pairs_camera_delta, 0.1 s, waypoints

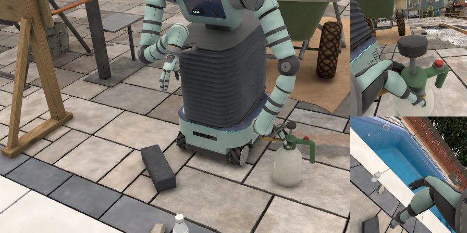R -15 -138 1610, 7 85 51, -53 47 -71, 81, tips 13 -10 103, 18 89 104, 3 90 105. L 522 121 1812, 65 74 19, -24 44 -87, 65, tips 13 4 105, 18 -74 105, 3 -73 105. Camera 1301, -8 -85 -52

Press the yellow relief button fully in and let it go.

R: position x=+0 y=+1 z=+0 rotation rx=+0.1 ry=+0.0 rz=-0.1 index index_x=+0 index_y=+0 index_z=+0 middle middle_x=+0 middle_y=+0 middle_z=+0 | L: position x=+0 y=+1 z=-1 rotation rx=+0.3 ry=-0.1 rz=+0.1 grip=-15 thumb thumb_x=+0 thumb_y=-41 thumb_z=-2 index index_x=-1 index_y=+29 index_z=-5 middle middle_x=+0 middle_y=+18 middle_z=-3
